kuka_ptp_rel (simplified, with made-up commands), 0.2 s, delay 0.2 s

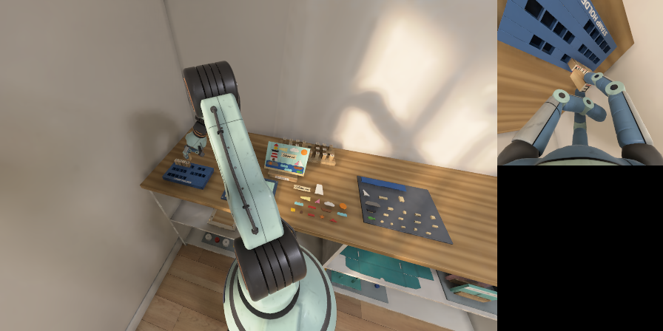R joints 52 43 89 49 41 -100, 459 -425 120, 49 9 -87, 85 17 49, 26, tips 0 28 102, 16 6 151, -15 8 150. Torso joints 314. Base. Head -73 46. Camera -8 133 728, 20 -67 -72, -96 -28 0

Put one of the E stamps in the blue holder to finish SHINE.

PTP_REL {A1 -0.03, A2 0.55, A3 -0.06, A4 0.31, A5 -0.45, A6 1.16}
GRIP(11.1)
